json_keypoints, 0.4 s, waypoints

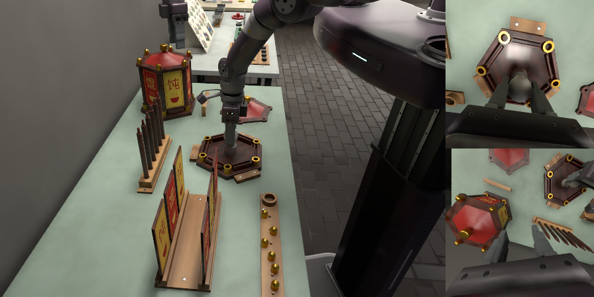R 452 -449 313, 1 0 -100, -24 97 0, 49. L 320 -230 84, 0 0 -100, -30 -95 0, 44. Base. Camera 510 582 646, -16 -79 -59, -98 19 1
{"right": {"points": [451.5, -448.9, 432.9, 460.8, -482.6, 313.0, 444.0, -415.6, 312.8]}, "left": {"points": [320.0, -229.7, 204.3, 310.5, -260.3, 84.4, 329.6, -199.3, 84.3]}, "base": [0.0, 0.0, 0.000]}

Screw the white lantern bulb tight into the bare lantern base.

{"right": {"points": [451.8, -449.0, 432.8, 461.1, -482.6, 312.9, 444.2, -415.7, 312.7]}, "left": {"points": [320.5, -229.9, 204.3, 308.3, -267.4, 84.2, 332.5, -192.4, 84.3]}, "base": [0.1, 0.1, 0.000]}
